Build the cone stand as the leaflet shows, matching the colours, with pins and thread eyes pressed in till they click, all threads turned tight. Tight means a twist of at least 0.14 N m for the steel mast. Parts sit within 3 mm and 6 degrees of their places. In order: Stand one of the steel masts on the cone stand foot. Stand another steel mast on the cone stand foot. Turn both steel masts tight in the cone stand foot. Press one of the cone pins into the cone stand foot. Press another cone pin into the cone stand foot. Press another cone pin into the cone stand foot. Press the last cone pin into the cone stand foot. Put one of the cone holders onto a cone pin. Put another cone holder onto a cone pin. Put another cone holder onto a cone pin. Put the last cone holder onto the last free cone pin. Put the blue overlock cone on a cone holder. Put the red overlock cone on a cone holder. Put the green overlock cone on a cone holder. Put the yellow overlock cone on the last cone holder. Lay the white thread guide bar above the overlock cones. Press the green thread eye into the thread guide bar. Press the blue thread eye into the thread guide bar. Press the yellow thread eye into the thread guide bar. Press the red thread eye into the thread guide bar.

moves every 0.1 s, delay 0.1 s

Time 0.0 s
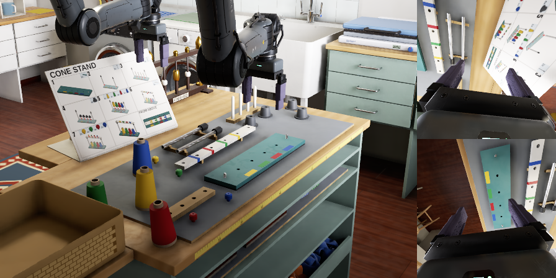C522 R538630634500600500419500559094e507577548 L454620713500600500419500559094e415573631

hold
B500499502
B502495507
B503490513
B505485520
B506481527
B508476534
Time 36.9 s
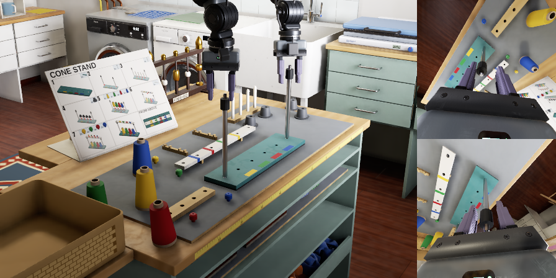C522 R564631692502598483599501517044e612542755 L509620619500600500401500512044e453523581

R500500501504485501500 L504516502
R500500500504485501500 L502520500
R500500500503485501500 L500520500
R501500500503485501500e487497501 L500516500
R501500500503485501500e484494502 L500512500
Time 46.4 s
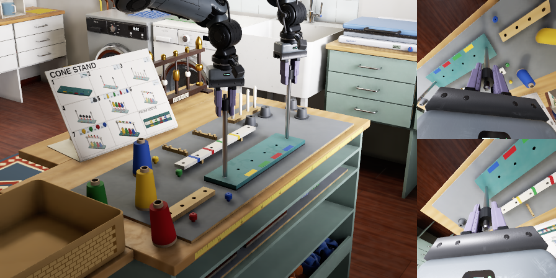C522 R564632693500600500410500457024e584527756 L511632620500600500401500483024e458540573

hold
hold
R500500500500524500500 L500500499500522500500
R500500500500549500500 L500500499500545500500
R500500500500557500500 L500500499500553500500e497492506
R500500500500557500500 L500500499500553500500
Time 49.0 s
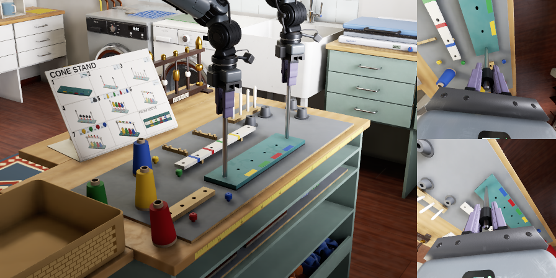C522 R564632693500600500518500402024e598541754 L510632620500600500531500405024e455528584

R501500501500558500500 L501500501500553500500
R501500501500554500500e504503499 L501500501500549500500
R501500501499533500500 L501500500500530500500
R501500500499511500510 L501500500500510500510
R501500500500502500509
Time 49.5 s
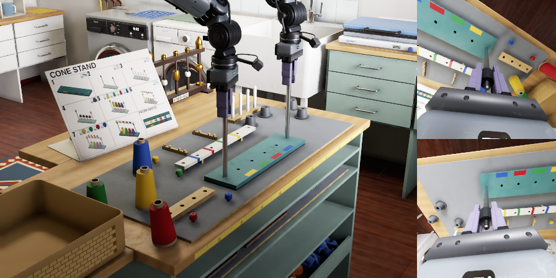C522 R564632693500600500446500416024e600542754 L510632620500600500465500406024e454527586

hold
hold
hold
hold
hold
hold
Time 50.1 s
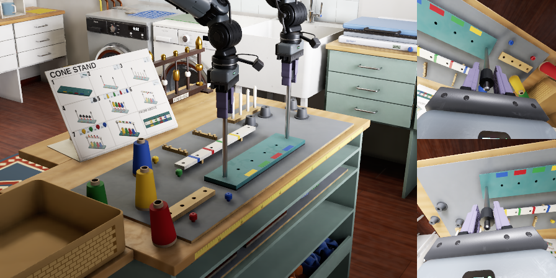C522 R564632693500600500447500415033e600542754 L511632620500600500465500406034e454527586

R500500500500475500500 L500500500500478500500
R500500500500451500500 L500500500500455500500
R500500500500443500500e494494502 L500500500500448500500
R500500500500442500500 L500500500500448500500
R500500500500442500500 L499500500500447500500
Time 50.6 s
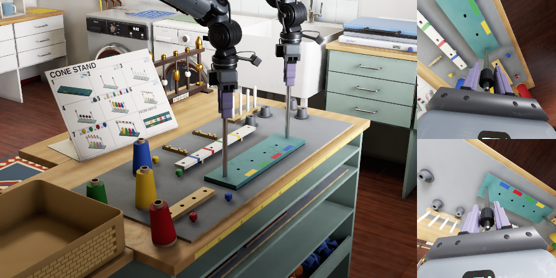C522 R564632693500600500535500406033e599540755 L511632620500600500546500411034e455531582

R500500499500443500500e495495502 L500500500500447500500
R500500500500443500500 L500500500500447500500
R500500501500442500500 L500500500500447500500e502505495
R501500500500442500500e494493502 L500500500500448500500
R500500500500442501500 L500500500500448500500
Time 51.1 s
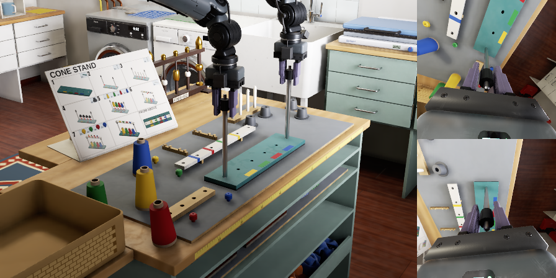C522 R564632693500600500597500477033e596537756 L511632620500600500598500481034e456534578

R500500500500442500500 L500500500500447500500
R500500500500443500500e492493501 L500500500500447500500
R499500500500442500500 L499500500500447500500
R500500500500442500500 L500500501500447500500
R501500500500443500500 L500500500499447500500e502505499
